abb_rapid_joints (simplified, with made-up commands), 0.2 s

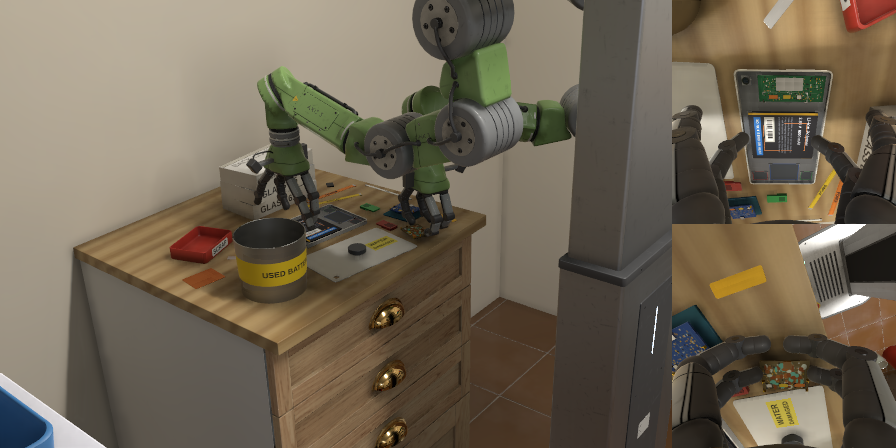R joints -41 -45 72 74 43 -125 -74, 304 -5 904, 1 0 -100, -93 36 -1, 11, tips 19 -19 129, 18 7 128, -18 31 130, -18 -30 131. L joints -3 -11 67 48 48 -132 -136, 515 174 953, 1 0 -100, 99 -14 1, 126, tips 19 90 138, 18 -90 139, -18 -48 149, -18 40 146. Torso joints 801. Base. Camera -632 1231 1628, 63 -65 -41, -74 -67 -6
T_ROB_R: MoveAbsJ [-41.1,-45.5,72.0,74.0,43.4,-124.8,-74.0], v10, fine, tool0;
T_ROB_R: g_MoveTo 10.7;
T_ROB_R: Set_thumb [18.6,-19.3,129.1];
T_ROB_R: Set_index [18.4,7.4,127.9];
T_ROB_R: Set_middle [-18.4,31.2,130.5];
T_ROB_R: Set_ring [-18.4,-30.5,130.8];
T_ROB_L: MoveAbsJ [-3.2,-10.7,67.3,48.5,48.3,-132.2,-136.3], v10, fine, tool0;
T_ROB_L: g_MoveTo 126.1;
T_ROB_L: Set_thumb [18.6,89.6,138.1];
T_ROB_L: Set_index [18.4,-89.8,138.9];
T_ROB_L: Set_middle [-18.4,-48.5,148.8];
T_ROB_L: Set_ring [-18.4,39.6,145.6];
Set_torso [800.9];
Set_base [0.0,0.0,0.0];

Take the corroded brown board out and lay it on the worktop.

T_ROB_R: MoveAbsJ [-40.9,-44.4,70.7,73.2,42.8,-123.5,-74.7], v40, fine, tool0;
T_ROB_R: g_MoveTo 0.0;
T_ROB_R: Set_thumb [18.6,5.7,111.1];
T_ROB_R: Set_index [18.4,-23.6,96.9];
T_ROB_R: Set_middle [-18.4,-9.8,100.5];
T_ROB_R: Set_ring [-18.4,10.5,99.8];
T_ROB_L: MoveAbsJ [-3.2,-10.5,67.1,48.4,48.2,-132.0,-136.4], v10, fine, tool0;
T_ROB_L: Set_index [18.4,-89.7,139.0];
T_ROB_L: Set_middle [-18.4,-48.4,148.8];
T_ROB_L: Set_ring [-18.4,39.5,145.7];
Set_base [0.0,-0.1,0.0];
